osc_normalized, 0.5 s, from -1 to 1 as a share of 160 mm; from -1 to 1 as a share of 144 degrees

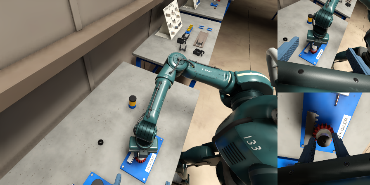R 412 63 74, -1 2 -100, -98 -21 0, 39. L 397 225 326, 3 -90 -44, -99 -8 9, 110. Base. Camera 419 304 736, 10 -67 -74, -97 -23 7

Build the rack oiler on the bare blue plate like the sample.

[-0.001, -0.002, 0.001, 0.003, -0.007, 0.434, 0.29, 0.000, 0.000, 0.000, 0.000, 0.000, 0.000, -1.00, 0.000, 0.000, 0.000]
